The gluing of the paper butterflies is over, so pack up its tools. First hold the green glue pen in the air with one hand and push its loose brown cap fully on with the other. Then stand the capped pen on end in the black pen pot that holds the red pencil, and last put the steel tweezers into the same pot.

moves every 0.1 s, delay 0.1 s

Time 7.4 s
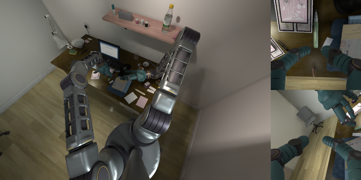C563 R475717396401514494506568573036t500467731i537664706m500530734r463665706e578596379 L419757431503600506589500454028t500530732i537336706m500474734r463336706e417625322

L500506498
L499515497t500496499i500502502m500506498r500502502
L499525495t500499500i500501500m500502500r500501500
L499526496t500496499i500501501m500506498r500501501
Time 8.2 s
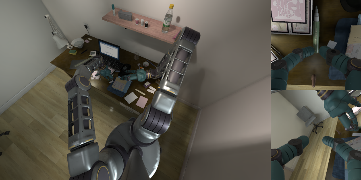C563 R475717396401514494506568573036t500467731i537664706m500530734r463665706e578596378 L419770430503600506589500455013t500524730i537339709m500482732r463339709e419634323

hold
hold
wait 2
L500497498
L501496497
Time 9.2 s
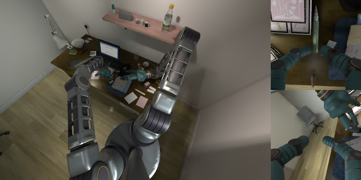C563 R475717396401514494506569573036t500467731i537664706m500530734r463665706e578596379 L419770429503600506589500455023t500527732i537336707m500475734r463336707e418632323

L500498499
L500500499
L501503498
L501504498
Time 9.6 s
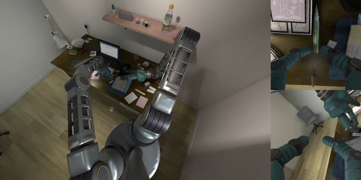C563 R475717396401514494506568573036t500467731i537664706m500530734r463665706e578596379 L419770430503600506589500455023t500527732i537336707m500475734r463336707e418633323

L500504498
L500504498
L500504498
L500498498
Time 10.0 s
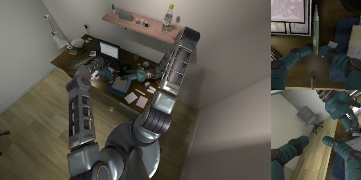C563 R475717397401514494506568573036t500467731i537664706m500530734r463665706e578596379 L419773429503600506589500455023t500526731i537336707m500475734r463336707e419635324

hold
Lt500502501
hold
hold
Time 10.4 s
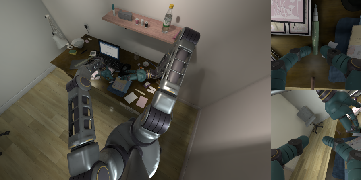C563 R475717397401514494506568573036t500467731i537664706m500530734r463665706e578596379 L419773429503600506589500455023t500527732i537336707m500475734r463336707e419635324

hold
Lt500501500
L500498499t500495500m500505500
hold
L500499499
Lt500495500m500505500
Lt500495500m500505500
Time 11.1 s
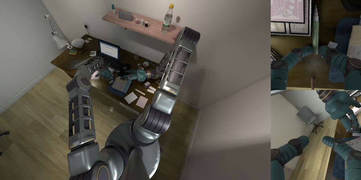C563 R475717397401514494506568573036t500467731i537664706m500530734r463665706e578596379 L419773429503600506589500455015t500523732i537336707m500480734r463336707e419635324

Lt500495500m500505500
Lt500499500m500501500
Lt500497498i500502502m500506497r500502502
Lt500496498i500508507m500507497r500508507
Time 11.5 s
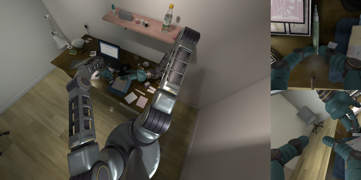C563 R475717397401514494506568573036t500467731i537664706m500530734r463665706e578596379 L419772429503600506589500455009t500520732i537336707m500483735r463336707e419635324

Lt500495498i500510508m500507497r500510508
Li500508507r500508507
Li500507505r500507505
hold
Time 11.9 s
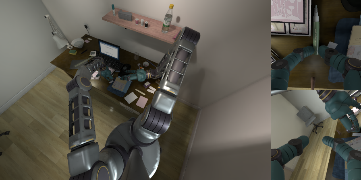C563 R475717397401514494506568573036t500467731i537664706m500530734r463665706e578596379 L419773429503600506589500455008t500520732i537345715m500484734r463345715e419635324

Li500501501r500501501
Li500502502r500502502
hold
Li500498498r500498498
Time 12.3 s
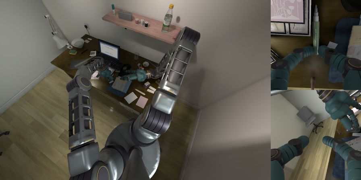C563 R475717397401514494506568573036t500467731i537664706m500530734r463665706e578596379 L419773429503600506589500455008t500520732i537349718m500484734r463349718e419635324

L500497498i500497498r500497498
L500493497i500499499m500506498r500499499
L502482497
L504468496i500498498r500498498
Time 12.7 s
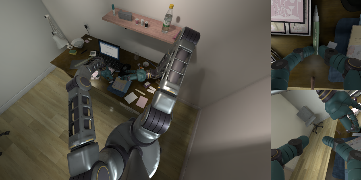C563 R475717396401514494506569573036t500467731i537664706m500530734r463665706e578596378 L419771429503600506589500455008t500520732i537350718m500484734r463350718e418631323

L506460491502499497500e485466492
L507459483504498493500e469458482
R496499499500501500500 L506464476506496490500e457457472
R491500501499502500500 L506471471508495487500e451463466
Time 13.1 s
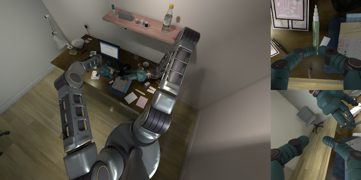C563 R474717396401514494505569573036t500467731i537664706m500530734r463665706e578597379 L422756425507599512590498457008t500520731i537351719m500484734r463351719e407611315

R485500504497504500500 L506475469509495485500
R480501506496505499500 L506477469509495484500
R476501507495506500500 L507477470509494484500
R476502508495506500500 L507478469508494484500
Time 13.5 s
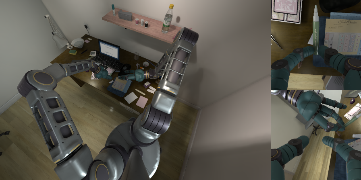C563 R468718399401514498509572569036t500467731i537664706m500530734r463665706e576598381 L425746414523593528592488463008t500520731i537351719m500484734r463351719e388596299

R477502508495507500500 L507478469509495484500
R476501508495507499500 L507478470509495484500
R475502507495507499500 L507479470509495483500
R476502507496507499500 L508479470510495483500
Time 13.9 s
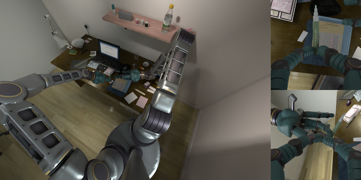C563 R457719404401514506514577562036t500467731i537664706m500530734r463665706e572601383 L429737402537582543592475469008t500520731i537351719m500484734r463351719e369594279

R480501506496506500500 L507481474509496485500
R485500505497505500500 L506484480507497488500
R491500503 L504490488504499492500
hold
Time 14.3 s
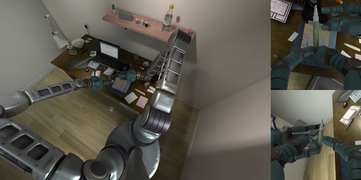C563 R450721407402514512518580557036t500467731i537664706m500530734r463665706e571603385 L432729393546570555589464471008t500520731i537351719m500484734r463351719e356601263

R500498499500501499500
R501498499
L500498498
R495500499t500504500m500496500
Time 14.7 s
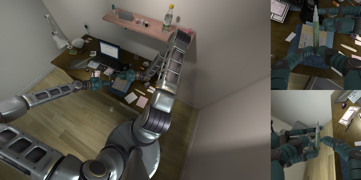C563 R449721407402515513520580556036t500467731i537664706m500530734r463665706e570603385 L432729392549568555587462470008t500520731i537351719m500484734r463351719e355604261

R487502500499500500500
R479503501m500495500
R476503502t500499500m500499500 L499498499
R480502502500500500500t500505498i500496504m500491497r500497502
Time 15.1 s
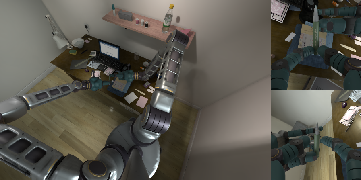C563 R443722408402515512519581555028t500470731i537664706m500526734r463665706e567606387 L432729392549568555587462470008t500520731i537351719m500484734r463351719e354604261

R487501500t500502500i500500501m500499500r500499500
R494499500t500503500i500499501m500495499r500499501
Rt500508498i500496504m500487496r500493506
Rt500499500i500501499m500500501r500501499 L500498499
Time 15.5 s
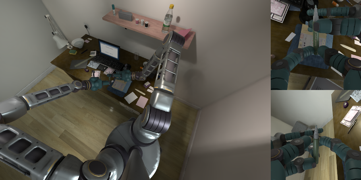C563 R438723409402514512519581555020t500473731i537662709m500521733r463663708e565608388 L432729392549568555587462470008t500520731i537351719m500484734r463351719e354604261

Rt500498501i500503497m500506502
Rt500496502m500507503
R500498498t500509498i500498501m500486495r500497502
Rt500520492i500491508m500467486r500492507
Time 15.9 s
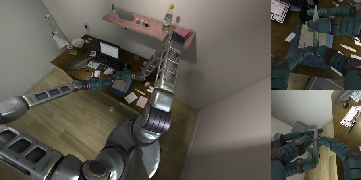C563 R438723409402515512519581555022t500472732i537663707m500523734r463663707e565607388 L432729392549568555587461470008t500520731i537351719m500484734r463351719e354604261

Rt500503501i500501499m500498501r500502499
Rt500505499i500501500m500493498r500501499
Rt500516494i500498501m500477490r500493505
Rt500526487i500493506m500461478r500490508
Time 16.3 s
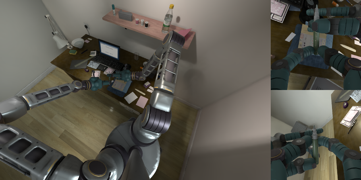C563 R438723409402515512519581555012t500477731i537660711m500516733r463661710e565607388 L432729392549568555587462470008t500520731i537351719m500484734r463351719e354604261

Rt500525488i500490508m500463479r500490508
Rt500526488i500490508m500461479r500490507
Ri500490508r500489507
Ri500495503r500489507
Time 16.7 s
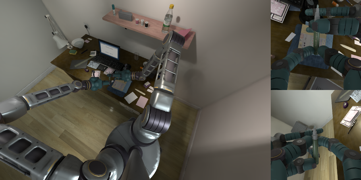C563 R438723409402515512519581555009t500478730i537647721m500515733r463647720e565607388 L432729392549568555587462470008t500520732i537351719m500484734r463351719e355604261

Ri500497502r500489506 Li500493495r500493495
Ri500495503r500489506 Lt500498499i500497498m500503499r500497498
Ri500494504r500489506 Lt500501500i500501501m500499500r500501501
Ri500496502r500490505
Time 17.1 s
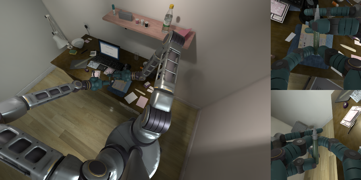C563 R438723409402515512519581555009t500478730i537641725m500515733r463633728e565607388 L432729392549568555587462470008t500520732i537347716m500483734r463347716e355604261

Ri500497501 Lt500502500m500498500
Lt500502500m500498500
Ri500495503r500498501 Lt500503500m500497500
Ri500493504 Lt500503500
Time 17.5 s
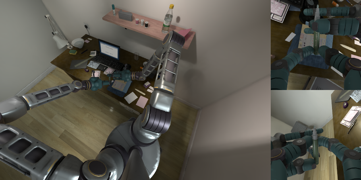C563 R438723409402515512519581555009t500478730i537636727m500515733r463625732e565607388 L432729392549568555587462470013t500522732i537352720m500481734r463352720e354604261

L500499498t500502500i500497498m500498500r500497498
Li500491493m500498500r500491493
Li500491493r500491493
Li500491492r500491492
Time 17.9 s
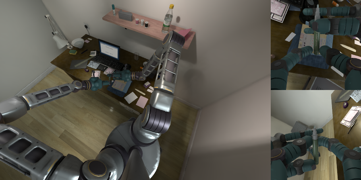C563 R438723409402515512519581555009t500478730i537630730m500515733r463624732e565607388 L432729392549568555587462470017t500524732i537346716m500479734r463346716e354604261

Li500492493r500492493
L501498499
L501499500499500500500
L501501501497501501500i500495496r500495496
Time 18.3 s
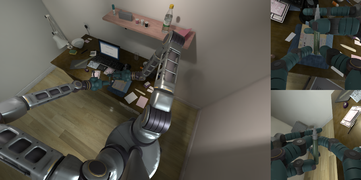C563 R438723409402515512519581555009t500478730i537630731m500515733r463624732e565607388 L433729392549568555587461470018t500524732i537339710m500478734r463339710e355604262

L502502501496501501500
L502501501496501501500
L502501500497501501500
L501499500498501501500
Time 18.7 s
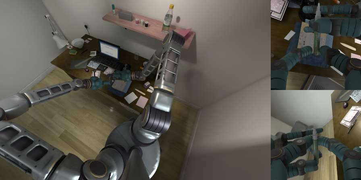C563 R438723409402515512519581555009t500478730i537630731m500515733r463624732e565607388 L433731393549571550587461471018t500524732i537336707m500478734r463336707e358602266

L500499499
hold
hold
hold
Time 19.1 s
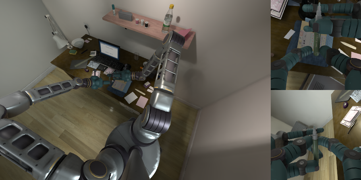C563 R438723409402515512519581555009t500478730i537630731m500515733r463624732e565607388 L433731393549572549587461471018t500525732i537336706m500478734r463336706e358602266

Lm500505500
hold
Lm500505500
Lm500505500
Lt500494498i500502502m500509497r500502502
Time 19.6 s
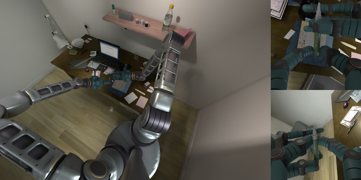C563 R438723409402515512519581555009t500478730i537630731m500515733r463624732e565607388 L433731393549572549587461471014t500525732i537336706m500482735r463336706e358601267

Lt500483494i500509507m500524489r500509507
Lt500473488i500510508m500537479r500510508
Lt500472487i500510508m500540477r500510508
Lt500472487i500510507m500541477r500510507
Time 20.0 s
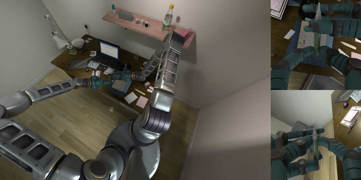C563 R438723409402515512519581555009t500478730i537630731m500515733r463624732e565607388 L433731393549572549587461471009t500522731i537344713m500485734r463344713e358601267

Li500510507r500510507
Li500511507r500511507
Li500511507r500511507
Rt500524489i500499500m500462480 Li500511506r500511506
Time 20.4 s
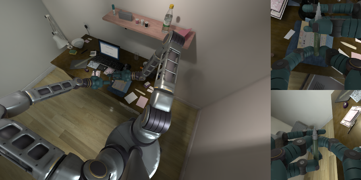C563 R438723409402515512519581555009t500478730i537630731m500515733r463624732e565607388 L433731393549572549587461471009t500522731i537357722m500485734r463357722e358601267

Rt500512496m500481492 Li500511506r500511506
R501498499t500499500i500501500m500499500 Li500511506r500511506
Rm500501500 Li500510505r500510505
Rt500499500m500501500
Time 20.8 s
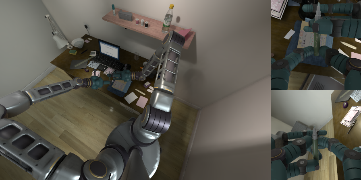C563 R438723409402515512519581555012t500476731i537630730m500517733r463624732e565607388 L433731393549572549587461471009t500522731i537371730m500485734r463371730e358601267

Rt500499499m500501499
Rt500497499m500502499
R500498498t500491500i500515491m500511500r500518491
Rt500491501i500523485m500512501r500526485
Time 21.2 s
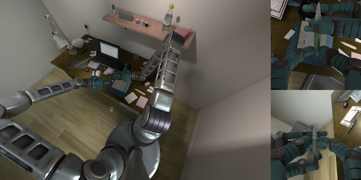C563 R438723409402515512519581555021t500472730i537634729m500521733r463629730e565607388 L433731393549572549587461471009t500522731i537375732m500485734r463375732e358601267

Rt500495501i500522485m500508501r500526485
Rt500499501i500518486m500503501r500521485
Ri500512490r500514489
R502498498i500508493r500506494
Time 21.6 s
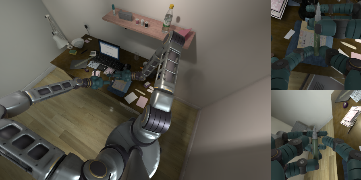C563 R438723409402515512519581555034t500467732i537660711m500529734r463657713e565607388 L433731393549572549587461471009t500522731i537375732m500485734r463375732e358601267

R511497497r500506494
R523495496i500502498r500506494
R527498496504499496500r500504497
R521504497508498491500i500501499r500508493
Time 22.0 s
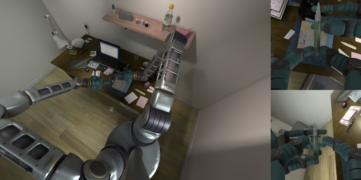C563 R446723408402517513521580557034t500468732i537663707m500530734r463657713e568604386 L433731393549572549587461471009t500522731i537375732m500485734r463375732e358601266

R512510498511497488500r500506494 L493500499502501501500
R506512499512496487500r500504496 L482503499505502501500
R501513500513496487500 L474505498507503502500
R496515498513497486500 L470506498508504502500
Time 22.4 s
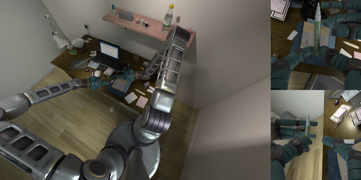C563 R450729408406531513531564571034t500468732i537664707m500530734r463664707e566596384 L427733393549571551587464466009t500522731i537376732m500485734r463376732e354606262

R488517495513497486500 L471505499509504502500e479540474
R479520493512497485500 L470506499509504502500e480543473
R472522491512497485500 L471507498508503502500e483542474
R469522490512498485500 L470506500509503502500e486543476
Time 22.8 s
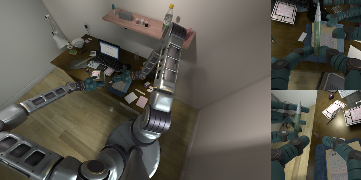C563 R442739406413547516538542583034t500468732i537664707m500530734r463664707e557594386 L415736394549566557586472457009t500522731i537376732m500485734r463376732e346622251

R469523490512498486500 L471507499509504502500
R468523489512498486500 L471507500510504502500
R469523489512498486500 L473507501510503502500
R470522490512498485500e433498500 L476508501509503502500
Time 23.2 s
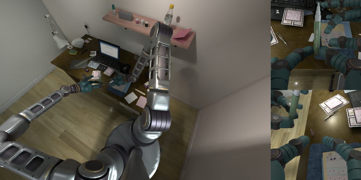C563 R429750403422558523540519590034t500468732i537664707m500530734r463664707e535594388 L403739395551560562584482448009t500522731i537376732m500485734r463376732e343639241

R471521491511498486500e431499496 L478507502509503502500
R471522491511498486500e423500491 L479507503509503502500
R472521491511498487500e421501487 L481506502509503502500
R476516493510499489500e432501485 L484505501507502502500
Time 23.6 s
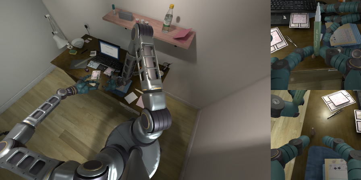C563 R418760400432567530537497593034t500468732i537664707m500530734r463664707e508595386 L394742396553554566581491441009t500522731i537376732m500485734r463376732e343656234

R484511495507500491500 L489504501505501501500
R493505497
hold
hold
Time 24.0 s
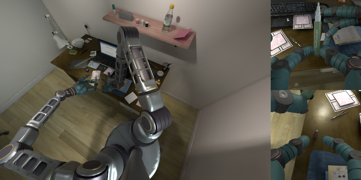C563 R414763399438570534537488592034t500468732i537664707m500530734r463664707e495595382 L391744397554551567580494440009t500522731i537376732m500485734r463376732e344662232

R501498500 L501498500500500501500
hold
L500498499
hold
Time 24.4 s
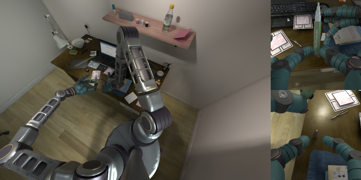C563 R414763399438571534537488592034t500468732i537664707m500530734r463664707e495594382 L391744396554551567580495440009t500522731i537376732m500485734r463376732e344661232

R501498499 L501498499
R501498500 L501498500
L502498500
R502499500
hold
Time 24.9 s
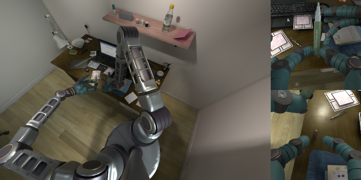C563 R414763400438571534537488592034t500468732i537664707m500530734r463664707e495594382 L391744397554551567580495440009t500522731i537376732m500485734r463376732e344661233

hold
R499499500
R494504502m500501500
R488510505t500506498i500497503m500491497r500497503
